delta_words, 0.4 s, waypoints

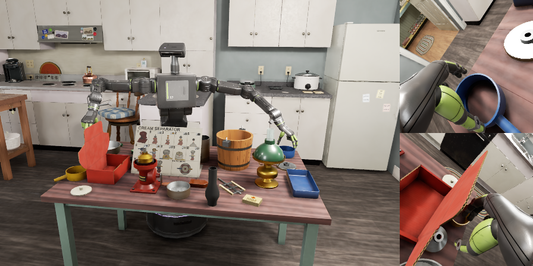R -632 526 1665, 0 100 0, -14 0 -99, 44, tips 15 17 125, 24 76 125, 6 76 125, -10 40 66, -22 38 59. L 593 668 1883, 1 100 0, -80 1 60, 96, tips 15 12 123, 24 -106 124, 6 -106 125, -10 -40 66, -21 -39 60. Base. Camera 748, 0 30 95, 100 -1 0

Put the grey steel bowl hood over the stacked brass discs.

R down 139 tipaway 0 close 1t500500500r500500500l500500500 L right 0t500500500i500500500m500500500r500499499l500500500 B500500500
